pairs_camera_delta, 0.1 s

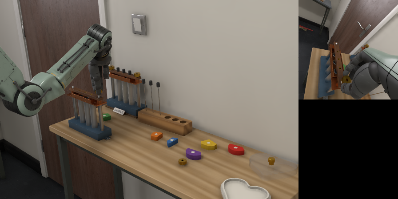R -197 -42 1641, 5 93 36, -16 -35 92, 19, tips 19 35 149, 30 73 150, 8 73 149, -14 52 68. Base. Camera 749, -5 -93 -36

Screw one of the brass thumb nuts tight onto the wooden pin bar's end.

position x=-1 y=+1 z=+1 rotation rx=+0.0 ry=+0.0 rz=+0.0 grip=-15 thumb thumb_x=+2 thumb_y=+13 thumb_z=-4 index index_x=-1 index_y=-7 index_z=-2 middle middle_x=+0 middle_y=-5 middle_z=-2 ring ring_x=+0 ring_y=-1 ring_z=+0 | base forward=+0 left=+0 turn_left=+0.0
